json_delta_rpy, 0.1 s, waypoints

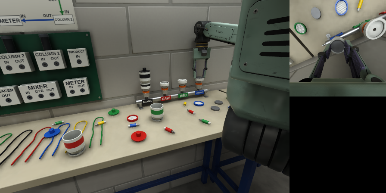R 769 -282 137, 0 0 -100, 45 89 0, 38. Base. Camera 109 229 316, 91 -24 -35, -28 -96 -7

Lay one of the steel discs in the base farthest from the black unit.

{"arm": {"position": {"x": 0.1, "y": 0.3, "z": -0.4}, "grip": 0.45}, "base": {"forward": -0.5, "left": 0.2, "turn_left": 0.0}}
